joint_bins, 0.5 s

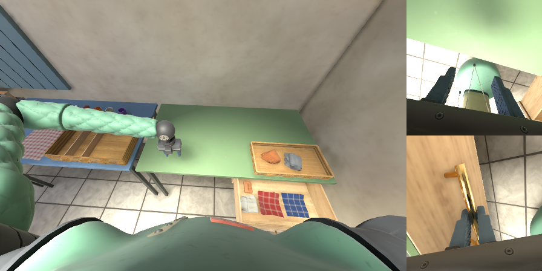R joints -53 -5 31 108 72 -31 23, 138 -481 691, 70 -4 -72, -72 5 -70, 12. L joints 79 50 -112 130 64 -72 85, 510 170 1002, 0 0 -100, -1 -100 0, 58. Torso joints 914. Base. Head 0 52. Camera 127 2 1667, 61 0 -79, 0 -100 0

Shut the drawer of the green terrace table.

139 129 128 129 107 123 147 0 128 128 128 128 128 128 128 135 128 128 128 128 128 128
